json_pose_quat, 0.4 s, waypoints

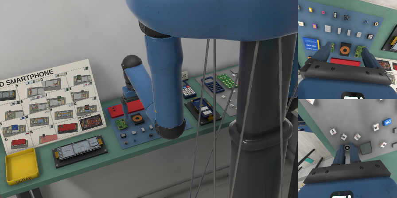R 309 -309 14, 0 0 -100, 97 -26 0, 18. L 373 239 82, 0 0 -100, 0 100 0, 94. Base. Camera -842 538 1006, 79 -23 -57, -34 -94 -9
{"right": {"position": [0.309, -0.309, 0.014], "rotation": [0.000, 0.792, 0.610, -0.001], "gripper": 0.018}, "left": {"position": [0.373, 0.239, 0.082], "rotation": [0.000, 0.000, -1.000, 0.000], "gripper": 0.094}, "base": [0.000, 0.000, 0.000]}

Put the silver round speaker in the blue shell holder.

{"right": {"position": [0.316, -0.290, 0.054], "rotation": [0.001, 0.749, 0.663, 0.000], "gripper": 0.000}, "base": [0.001, 0.000, 0.000]}
